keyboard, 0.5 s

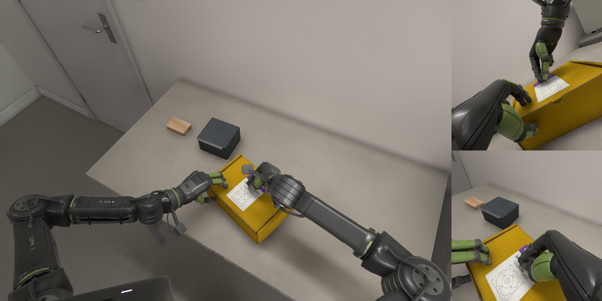R 11 773 441, -50 86 8, 29 8 95, 0, tips 15 41 124, 24 50 125, 6 49 124, -10 41 60, -22 41 55. L -96 794 433, 49 83 26, -62 54 -57, 41, tips 15 -19 124, 24 -75 126, 7 -75 125, -10 -40 66, -21 -39 59. Base. Camera 874, -7 80 60, 100 9 0

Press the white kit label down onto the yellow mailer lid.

R> a36 f3 s34 L> x1 middle -1 1 1
